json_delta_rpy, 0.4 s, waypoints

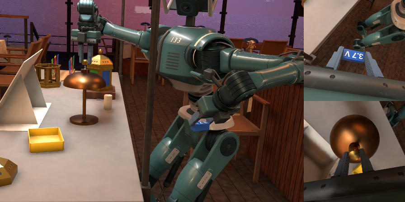R 420 -143 260, 0 -1 -100, -74 67 -1, 26. L 232 455 172, 2 -75 -66, -100 -3 1, 51. Base. Camera 816 1340 485, -42 -88 -24, -91 41 6

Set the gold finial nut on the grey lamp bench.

{"right": {"position": {"x": -3.1, "y": 10.6, "z": 88.9}, "rotation": {"roll": 0.0, "pitch": 0.1, "yaw": -4.8}, "grip": 0.00}, "left": {"grip": 0.37}, "base": {"forward": 0.0, "left": 0.3, "turn_left": 0.0}}
